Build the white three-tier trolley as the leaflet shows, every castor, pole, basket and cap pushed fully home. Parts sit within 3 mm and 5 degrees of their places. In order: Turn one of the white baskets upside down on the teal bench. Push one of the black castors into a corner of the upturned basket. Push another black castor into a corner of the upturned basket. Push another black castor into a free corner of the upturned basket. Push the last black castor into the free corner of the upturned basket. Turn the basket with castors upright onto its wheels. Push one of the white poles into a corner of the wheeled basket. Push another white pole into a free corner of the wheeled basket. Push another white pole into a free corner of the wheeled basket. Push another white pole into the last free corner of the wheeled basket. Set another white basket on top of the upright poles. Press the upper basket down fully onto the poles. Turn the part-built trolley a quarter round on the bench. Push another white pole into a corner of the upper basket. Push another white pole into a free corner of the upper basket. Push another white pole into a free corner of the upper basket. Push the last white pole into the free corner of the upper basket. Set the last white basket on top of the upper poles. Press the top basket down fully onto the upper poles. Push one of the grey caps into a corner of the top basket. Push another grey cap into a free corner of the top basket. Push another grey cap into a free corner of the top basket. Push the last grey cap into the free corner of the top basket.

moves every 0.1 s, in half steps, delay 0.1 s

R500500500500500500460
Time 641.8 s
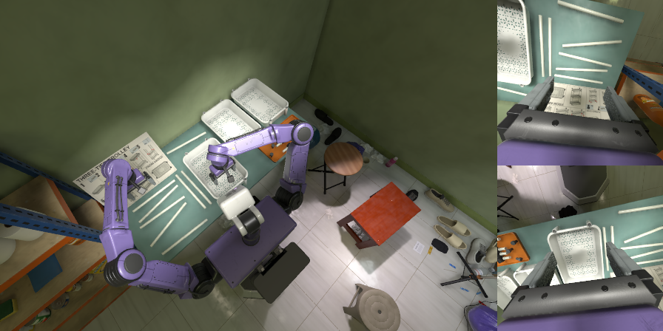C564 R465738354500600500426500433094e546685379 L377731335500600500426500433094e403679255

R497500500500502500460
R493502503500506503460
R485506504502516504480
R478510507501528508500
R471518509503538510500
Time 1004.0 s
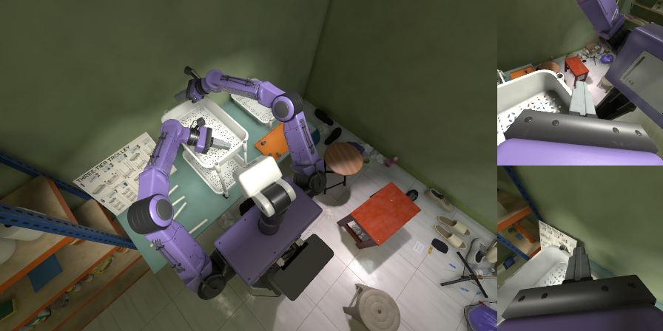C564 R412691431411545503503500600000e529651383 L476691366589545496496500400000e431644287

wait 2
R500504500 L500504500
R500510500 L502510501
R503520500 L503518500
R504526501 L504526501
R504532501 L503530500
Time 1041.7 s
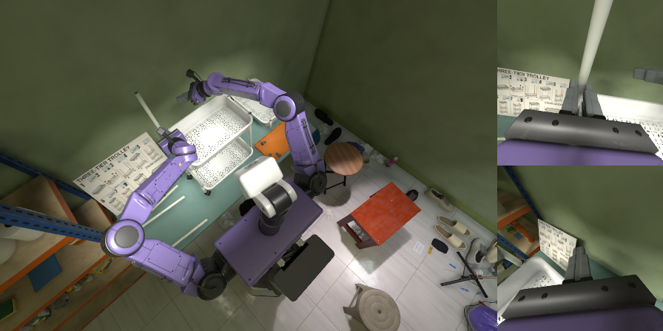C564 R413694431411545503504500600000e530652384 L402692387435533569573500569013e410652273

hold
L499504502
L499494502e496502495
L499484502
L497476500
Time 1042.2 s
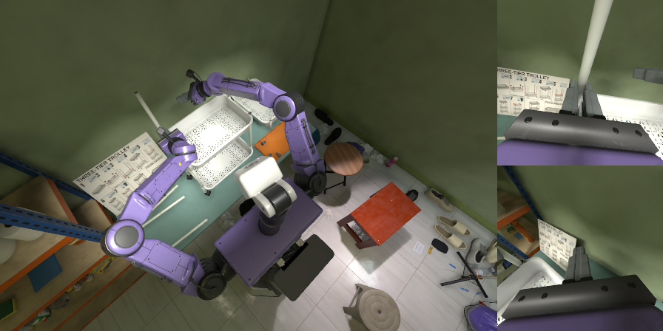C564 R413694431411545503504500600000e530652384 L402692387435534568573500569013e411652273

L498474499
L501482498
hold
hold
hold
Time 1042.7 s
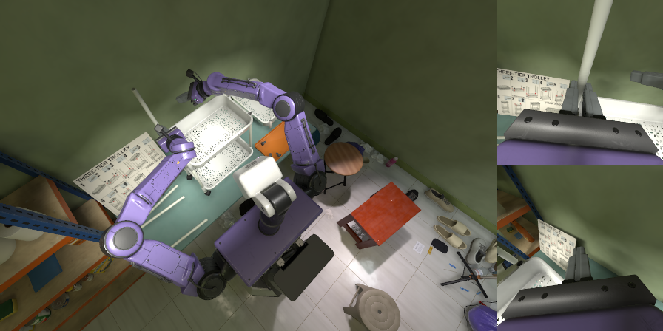C564 R413694431411545503504500600000e530652384 L402689387435534568573500569013e411652272

hold
hold
hold
hold
hold
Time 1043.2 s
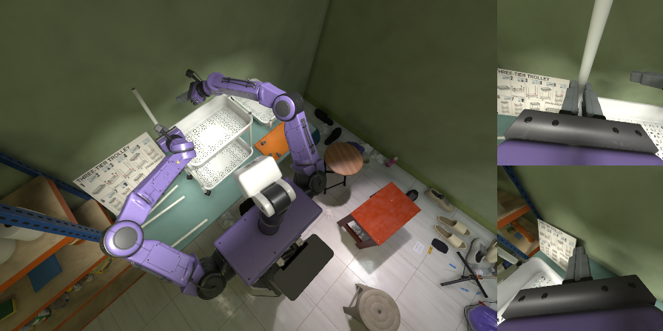C564 R413694431411545503504500600000e530652384 L402689387435534568573500569013e411652272

L513498502
L528494505
L551490511
L567486513
L570486515e531486529
L561488514
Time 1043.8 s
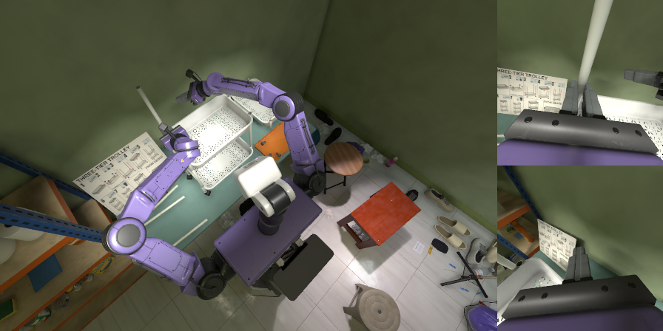C564 R413694431411545503504500600000e530652384 L407688388435534568573500569013e414650274

L540492509
hold
hold
hold
hold
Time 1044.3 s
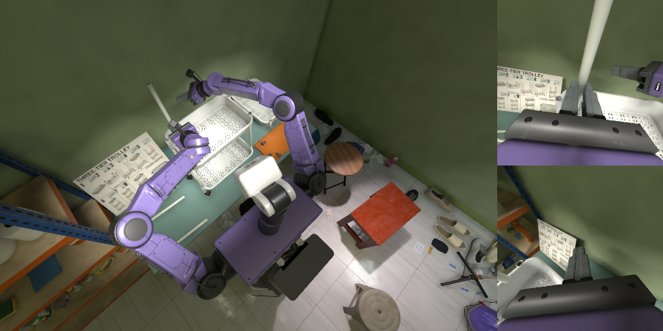C564 R413694431411545503504500600000e530652384 L415686390435534568573500569013e417648278

hold
hold
L488502496
L473504493
L450508487
L436512484
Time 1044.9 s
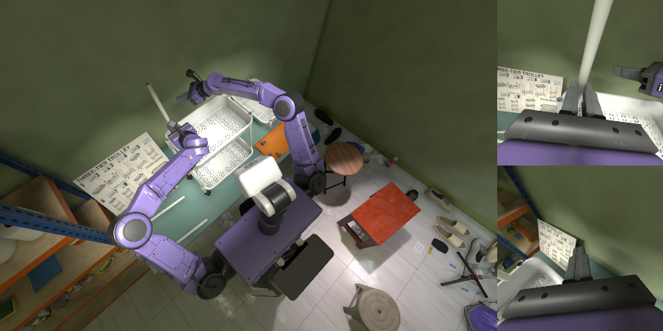C564 R413694431411545503504500600000e530652384 L413686389435534568573500569013e417648277

L432516482
L443520484e467520474
L462518488
L480518493
L492514497
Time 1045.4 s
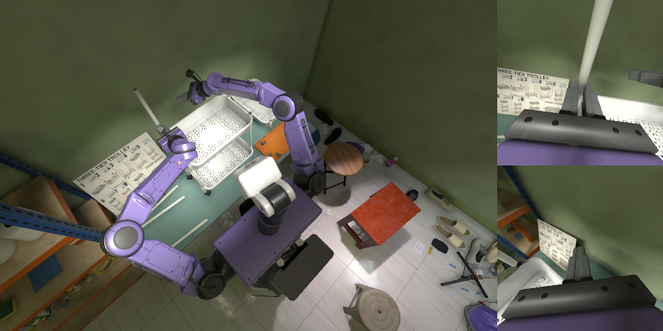C564 R413694431411545503504500600000e530652384 L403689387436534568573500569013e411651272

L498514499
L500516500
L500518500
L500518500
L500516500
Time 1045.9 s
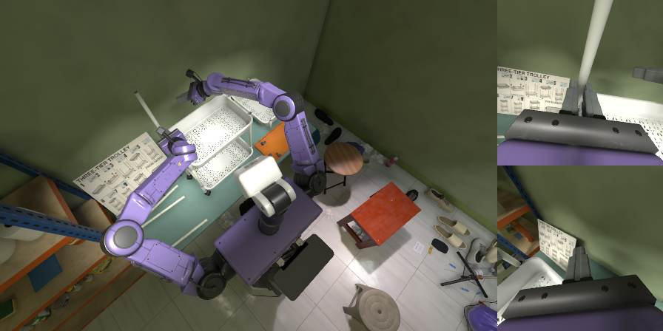C564 R413694431411545503504500600000e530652384 L402692386435534568573500569013e410652272

hold
hold
hold
hold
hold
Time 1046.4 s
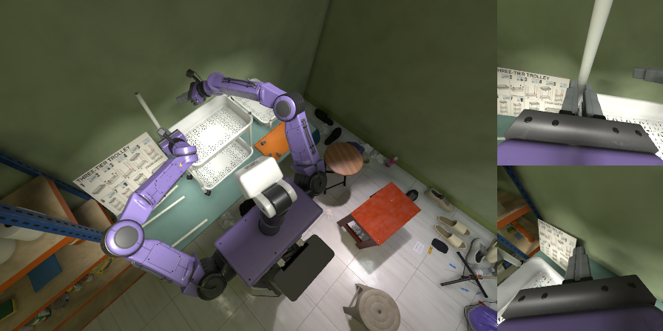C564 R413694431411545503504500600000e530652384 L403692386435532569573500569013e410652273

L499506502
L499494502
L499484502
L499476502
L500476500
L501482498
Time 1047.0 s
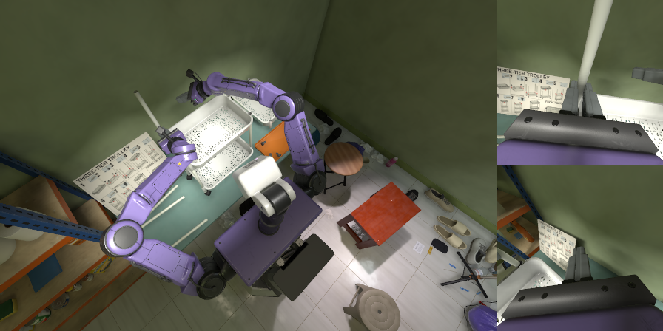C564 R413694431411545503504500600000e530652384 L402691387435534568573500569013e411652272

hold
hold
hold
hold
hold
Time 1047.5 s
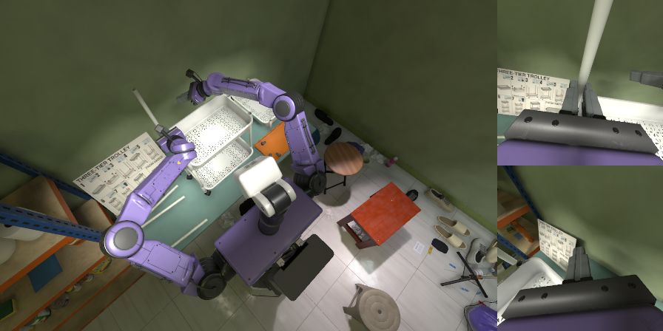C564 R413694431411545503504500600000e530652384 L402689386435534568573500569013e411651272

hold
hold
hold
L499504502
L498506503
L497510505
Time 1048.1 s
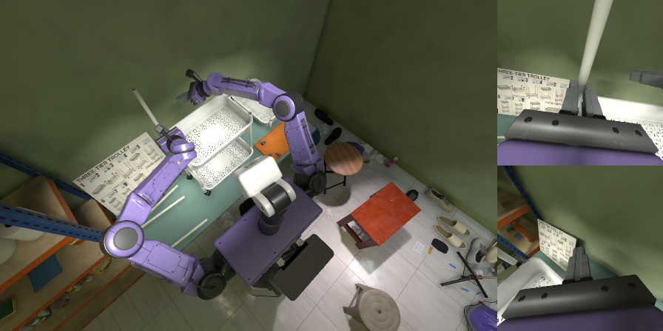C564 R413694431411545503504500600000e530652384 L402689386435534568573500569013e411651272

L498512503
L499512502e492510504
L499512502e493510503
L500514500
L500518500
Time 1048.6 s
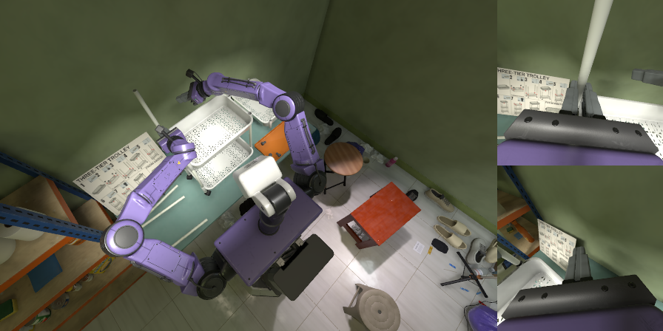C564 R413694431411545503504500600000e530652384 L402691387435534568573500569013e410652272

L500518500
L500516500
hold
hold
hold
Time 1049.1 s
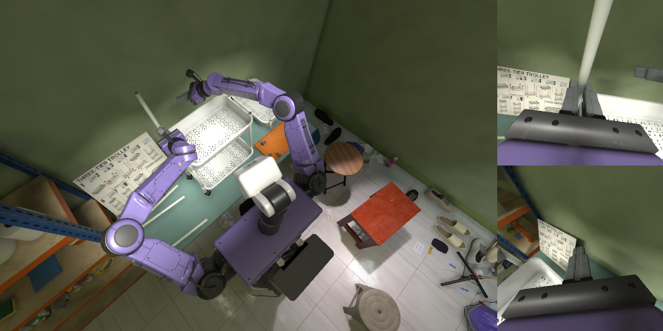C564 R413694431411545503504500600000e530652384 L402694387435534568573500569013e410653273

hold
L500502500
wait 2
L500506500
L500512500
L500522500
L499532502
L498538503
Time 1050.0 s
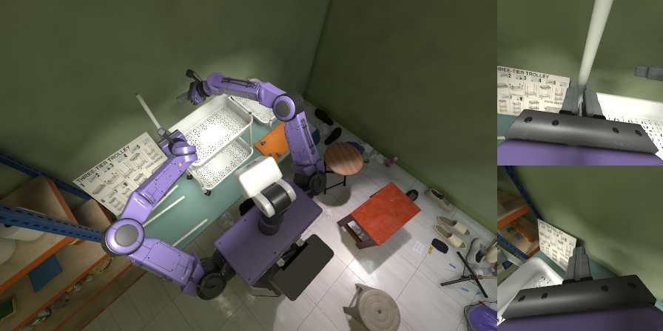C564 R413694431411545503504500600000e530652384 L402695387435534568573500569013e410653273

L497546505
L497546505
L495546507
L494544505
L494538505e491516506
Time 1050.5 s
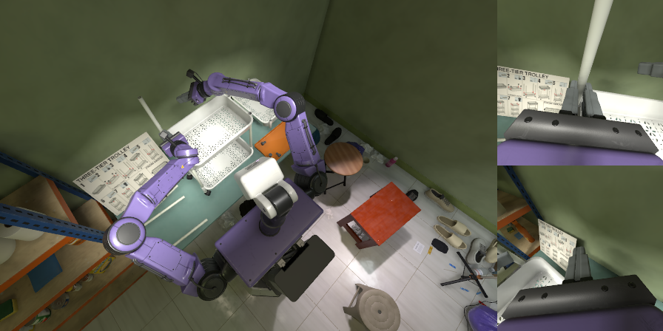C564 R414693430411545503504500600000e530652384 L402697387435531569573500569013e410654275

Le490514503
hold
hold
hold
L498516503
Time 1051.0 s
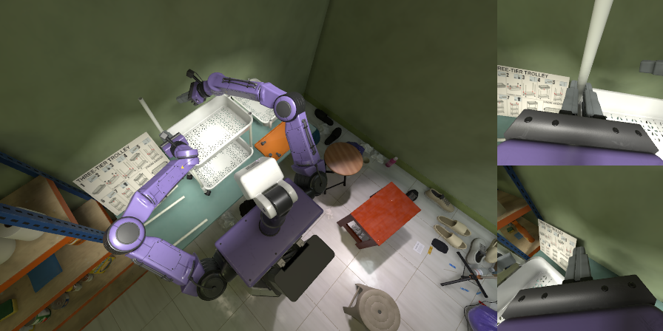C564 R414693430411545503504500600000e530652384 L402699387435531569573500569013e409656275

L499506502
L500494500
L501486498
L501484498
hold
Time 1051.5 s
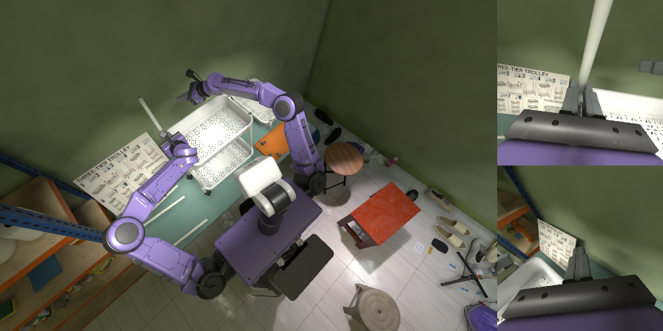C564 R413694431411545503504500600000e530652384 L402698387435534568573500569013e409655275

hold
hold
hold
hold
hold
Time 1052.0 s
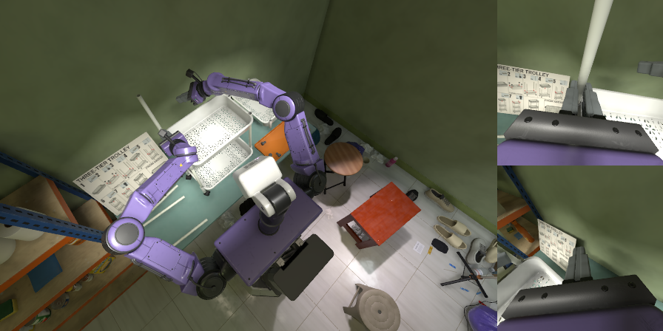C564 R413694431411545503504500600000e530652384 L402697387435534568573500569013e410654274

hold
hold
L501504498
L501512498500500500518
L500514500
L501516498
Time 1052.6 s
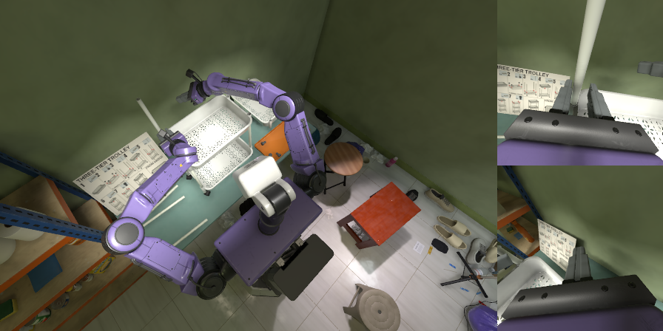C564 R413694431411545503504500600000e530652384 L402697387435534568573500569031e410654274

L500510500
L501506498
L505502496
L510498490
L526492474
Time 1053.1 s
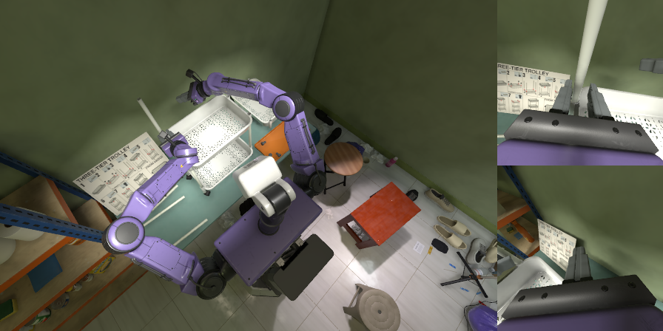C564 R413694431411545503504500600000e530652384 L402699387435534568573500569031e410654275

L539486459e501484474
L546484452
L542482454
L529488466
hold
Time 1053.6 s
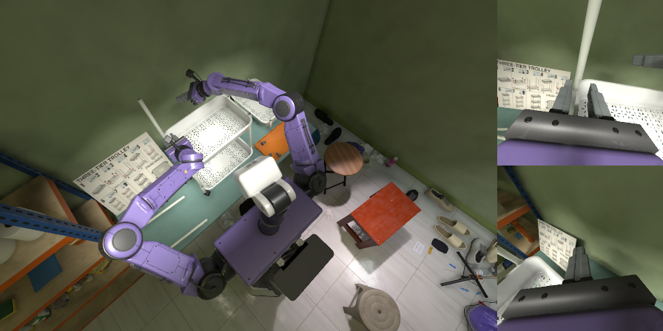C564 R413694431411545503504500600000e530652384 L409697380436534568573500568031e410652271

L505500493500500500500
hold
L500500500
hold
hold
hold
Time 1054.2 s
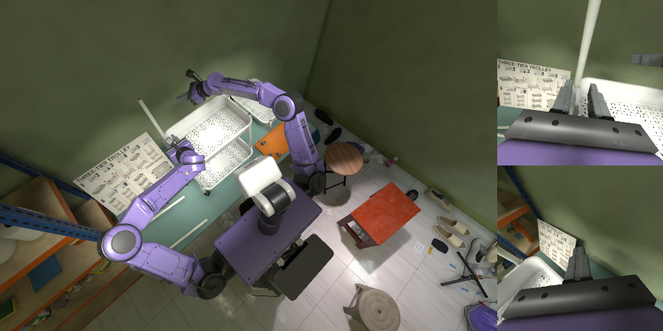C564 R413694431411545503504500600000e530652384 L410696378436534569573500568031e411650269

L501496498501500498505
L500492497500498497500
L498486489500496493500
L498484482500494490500
L496492468498490486500
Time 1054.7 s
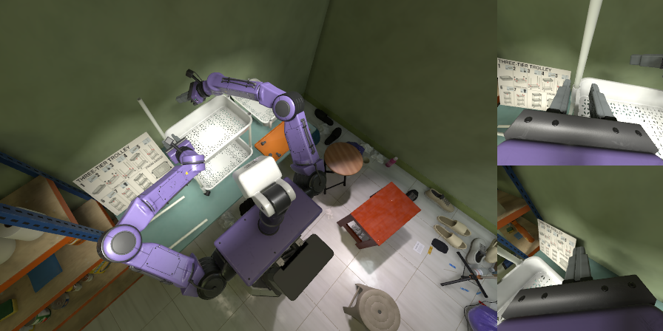C564 R413694431411545503504500600000e530652384 L410695378436535568572499569036e411650269

L496506458497488480500
L494528447497484473500e487502469
L492546438496480468500e483508466
L494564429495476462500e480512466
L491576425494474459500
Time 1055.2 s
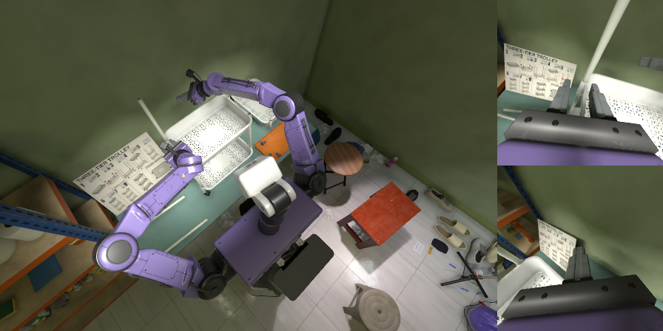C564 R413694431411545503504500600000e530652384 L409697370436544563566491574036e409649263

L495584423494472457500
L495588423493472454500
L497590424493472454500
L499590426495472455500e472530463
L500592427495472455500e471536465
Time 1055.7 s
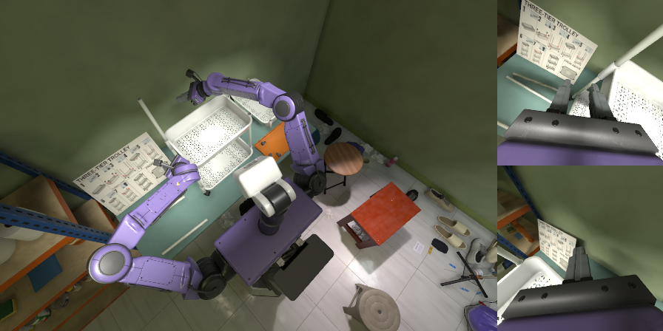C564 R413694431411545503504500600000e530652384 L408712356441563550548478585036e406652256

L502594428495470455500e469540464
L504594429495470455500
L504596429495470455500
L505594430496470453500
L505594430497470456500
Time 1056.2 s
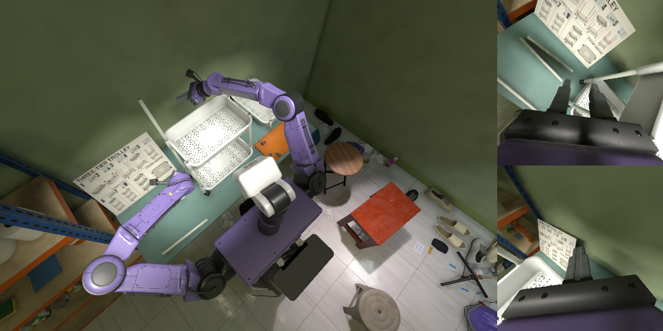C564 R413694431411545503504500600000e530652384 L408730343454580538524469592036e400659249

L507596431498470454500
L508598433497470456500e475560448
L508598433497470456500e478566448
L510598434497470456500e482566448
L510598434497470456500e486568444
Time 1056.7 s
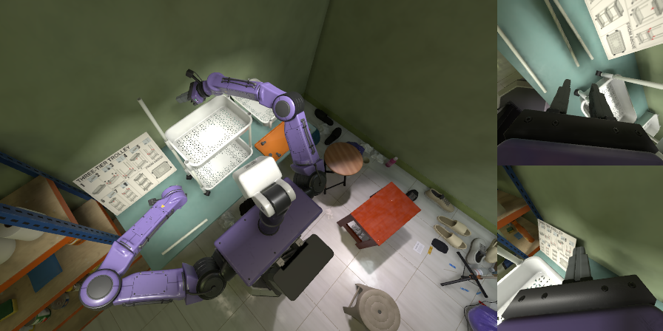C564 R413694431411545503504500600000e530652384 L409748330472591530496468595036e396669240

L512598435496468458500e489566446
L513600436496468458500
L514600439496468458500
L514602439496468458500
L514602442496468458500
